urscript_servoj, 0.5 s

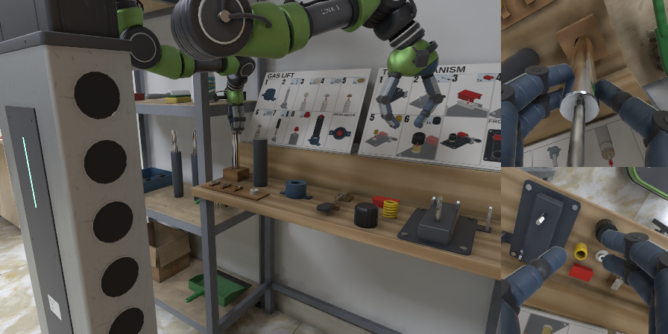R joints 25 -15 121 -23 -74 -145, 372 -400 264, 0 0 -100, -50 86 0, 30, tips 0 -24 145, 12 23 147, -12 23 147. L joints -11 6 87 -38 -80 -106, 529 204 184, 0 0 -100, 49 87 0, 18, tips 0 17 144, 12 -18 146, -12 -18 146. Torso joints 817. Base. Camera -339 -568 337, 75 61 -24, 63 -78 -1
servoj([0.4323, -0.2558, 2.1168, -0.3968, -1.2829, -2.5305]) # right
rq_move(195) # right
set_thumb([0.000, -0.024, 0.145]) # right
set_index([0.012, 0.023, 0.147]) # right
set_middle([-0.012, 0.023, 0.147]) # right
servoj([-0.1887, 0.1037, 1.5160, -0.6688, -1.4030, -1.8537]) # left
rq_move(219) # left
set_thumb([0.000, 0.017, 0.144]) # left
set_index([0.012, -0.018, 0.146]) # left
set_middle([-0.012, -0.018, 0.146]) # left
set_torso([0.817])
set_base([0.000, 0.000, 0.0000])

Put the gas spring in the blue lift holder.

servoj([0.4337, -0.2569, 2.1170, -0.3959, -1.2814, -2.5312]) # right
rq_move(194) # right
servoj([-0.3433, 0.0423, 1.6946, -0.6897, -1.5915, -1.8083]) # left
rq_move(249) # left
set_thumb([0.000, -0.002, 0.135]) # left
set_index([0.012, -0.001, 0.139]) # left
set_middle([-0.012, -0.002, 0.139]) # left
set_base([0.000, 0.000, 0.0001])
